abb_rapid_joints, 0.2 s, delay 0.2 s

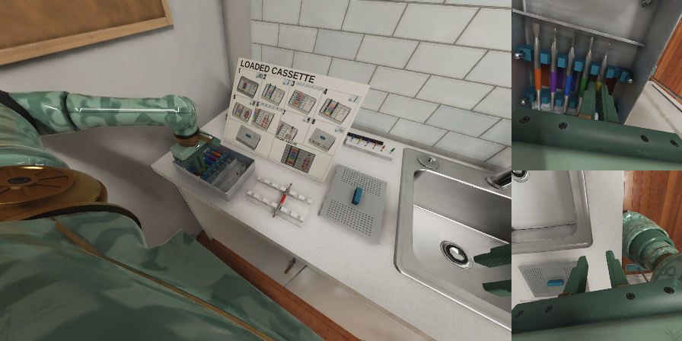R joints 99 58 -79 130 -124 123 110, 363 -230 169, 0 0 -100, -99 -17 0, 30. L joints 63 88 -71 123 108 -93 155, 340 412 25, 0 0 -100, -100 -3 0, 6. Torso joints 343. Base. Head 34 50. Camera 128 43 465, 53 36 -77, 55 -83 0
T_ROB_R: MoveAbsJ [99.2,58.1,-79.1,129.8,-123.5,123.2,110.2], vmax, fine, tool0;
T_ROB_R: g_MoveTo 29.8;
T_ROB_L: MoveAbsJ [62.5,88.4,-71.5,123.4,108.3,-92.8,155.2], vmax, fine, tool0;
T_ROB_L: g_MoveTo 6.4;
Set_torso [343.2];
Set_base [0.0,0.0,0.0];
Set_head [33.6,50.1];

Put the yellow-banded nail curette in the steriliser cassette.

T_ROB_L: MoveAbsJ [62.5,88.3,-71.5,123.3,108.3,-92.9,155.2], vmax, fine, tool0;
T_ROB_L: g_MoveTo 21.4;
Set_base [0.0,-0.2,0.0];
